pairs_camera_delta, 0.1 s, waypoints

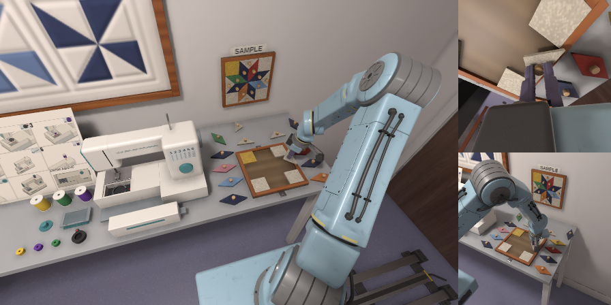R 249 10 874, -18 58 80, 48 -65 58, 13. Camera 717, 0 -67 -74

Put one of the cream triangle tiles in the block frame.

position x=+3 y=+10 z=+3 rotation rx=-0.1 ry=-0.5 rz=-0.3 grip=-2
